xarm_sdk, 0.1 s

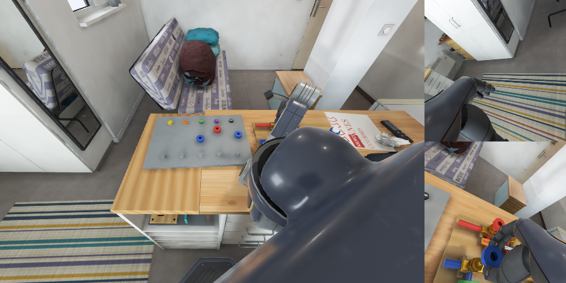R 264 -660 1071, 0 0 -100, 46 -89 0, 32, tips 16 22 124, 24 68 126, 7 70 125, -10 43 56, -22 42 51. L 422 329 1065, 0 0 -100, -100 0 0, 96, tips 15 12 123, 21 -106 124, 4 -106 125, -13 -107 122, -28 -104 102. Base. Head -45 48. Camera 88 -56 1550, 47 -47 -74, -71 -71 0
right.set_servo_cartesian([264.2, -660.3, 1071.2, -179.8, -0.1, 27.3])
right.set_gripper_position(285)
right.move_thumb(15.7, 21.8, 124.3)
right.move_index(24.1, 68.2, 125.7)
right.move_middle(6.6, 69.7, 125.1)
right.move_ring(-10.2, 42.6, 55.8)
right.move_little(-21.8, 41.9, 50.7)
left.set_servo_cartesian([421.7, 329.0, 1065.2, 179.9, 0.0, -90.0])
left.set_gripper_position(850)
left.move_thumb(15.0, 12.0, 123.1)
left.move_index(21.1, -105.7, 124.2)
left.move_middle(4.0, -106.2, 125.3)
left.move_ring(-12.5, -106.9, 121.5)
left.move_little(-28.2, -104.4, 102.2)
base.move(0.0, 0.0, 0.0)
head.move(-44.9, 48.0)

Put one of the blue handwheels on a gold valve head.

right.set_servo_cartesian([258.1, -663.7, 1066.6, -179.9, 0.4, 26.8])
right.set_gripper_position(155)
right.move_thumb(17.8, 39.9, 120.3)
right.move_index(23.1, 58.7, 123.5)
right.move_middle(6.3, 61.3, 122.3)
right.move_ring(-10.6, 42.3, 55.6)
right.move_little(-21.4, 41.9, 50.5)
left.set_servo_cartesian([421.8, 329.1, 1065.1, 179.9, 0.0, -90.0])
base.move(0.0, 0.2, 0.0)
